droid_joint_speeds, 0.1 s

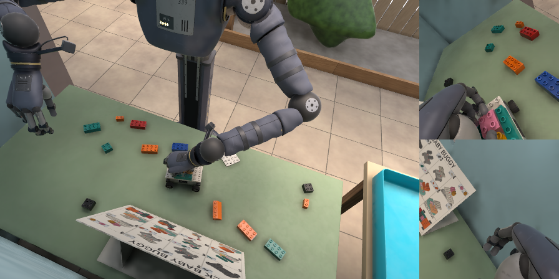R joints 77 59 -73 118 64 -69 40, 525 -202 334, 1 0 -100, 94 35 1, 44, tips 15 17 124, 24 76 125, 6 77 125, -10 41 66, -21 39 60. L joints 39 47 -69 102 80 -50 -40, 414 118 74, -5 0 -100, -14 99 0, 16, tips 18 -26 105, 17 -68 108, 6 -45 63, -10 -43 56, -22 -42 51. Torso joints 757. Base. Camera 831 290 883, -58 -11 -81, -29 96 8

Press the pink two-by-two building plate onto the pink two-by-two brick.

[-0.25, 0.22, -0.07, 0.40, -0.49, -0.07, 0.68, 0.35, 0.000, -0.090, 0.000, 0.000, 0.080, 0.000, 0.000, 0.090, 0.000, 0.000, 0.000, 0.000, 0.000, 0.000, 0.000, 0.07, 0.09, 0.04, 0.23, -0.04, -0.10, 0.18, 0.99, 0.001, 0.050, 0.009, -0.010, -0.060, 0.020, 0.000, 0.000, 0.000, 0.000, 0.000, 0.000, 0.000, 0.000, 0.000, 0.001, 0.000, 0.000, 0.00]
